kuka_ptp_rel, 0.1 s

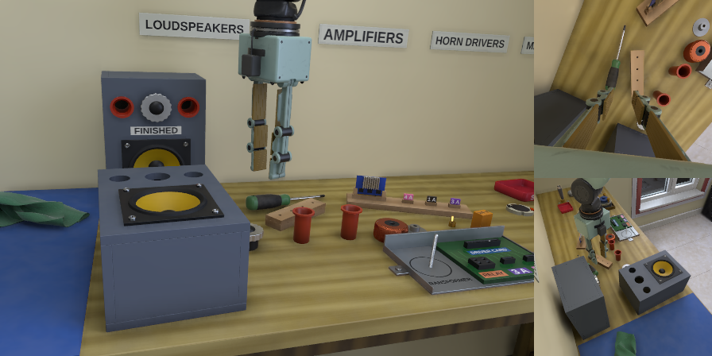R joints 42 49 89 0 41 -154, 674 -585 118, 1 -1 -100, -93 -37 -1, 47. Torso joints 157. Camera -162 -335 369, 91 -27 -31, -27 -96 5

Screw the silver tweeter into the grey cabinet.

PTP_REL {A1 0.44, A2 -1.74, A3 3.93, A4 -0.07, A5 -2.21, A6 -1.67}
GRIP(68.3)
